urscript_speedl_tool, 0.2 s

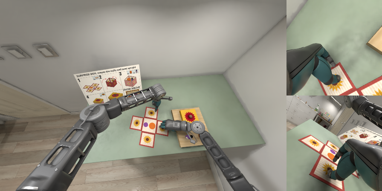R 144 711 117, -39 92 8, -90 -40 18, 16, tips 16 26 124, 15 70 125, 6 43 74, -10 40 66. L 101 708 260, -10 82 -56, -15 -57 -81, 16, tips 15 -25 124, 15 -70 126, 6 -43 75, -10 -41 66. Base. Head 0 62. Camera 734, 0 88 47, 100 0 0

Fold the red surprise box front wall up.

speedl(in_tool([0.000, 0.000, 0.000, 0.00, 0.00, 0.00]), a=5) # right
rq_move(137) # right
set_thumb([0.000, 0.000, 0.000]) # right
set_index([0.000, 0.000, 0.000]) # right
set_middle([0.000, 0.000, 0.000]) # right
set_ring([0.000, 0.000, 0.000]) # right
speedl(in_tool([-0.002, 0.008, -0.003, 0.00, 0.00, 0.00]), a=5) # left
rq_move(213) # left
set_thumb([0.000, 0.000, 0.000]) # left
set_index([-0.002, 0.007, -0.005]) # left
set_middle([0.000, 0.000, 0.000]) # left
set_ring([0.000, 0.000, 0.000]) # left
set_base([0.000, 0.000, 0.00])
set_head([0.00, 0.00])
